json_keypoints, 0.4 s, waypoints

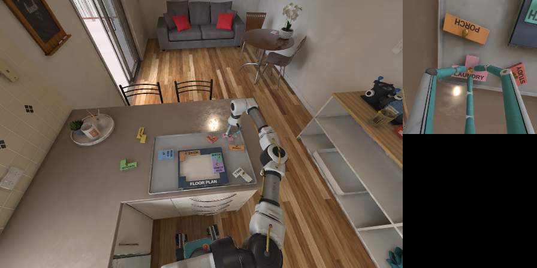R 713 -375 41, 1 0 -100, 44 90 0, 24, tips 0 -18 199, 16 9 200, -16 9 199. Base. Camera 89 -24 959, 59 -12 -80, -20 -98 0
{"arm": {"points": [712.6, -374.5, 161.1, 703.4, -394.7, 41.0, 723.0, -354.8, 41.1], "thumb": [0.0, -18.1, 199.2], "index": [16.2, 9.5, 199.6], "middle": [-16.4, 9.4, 199.0]}, "base": [0.0, 0.0, 0.000]}

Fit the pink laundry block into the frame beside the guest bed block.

{"arm": {"points": [712.9, -374.5, 150.9, 703.9, -394.5, 30.9, 723.3, -355.0, 30.9], "thumb": [0.0, -17.7, 199.2], "index": [16.3, 10.1, 199.0], "middle": [-16.6, 9.3, 198.9]}}
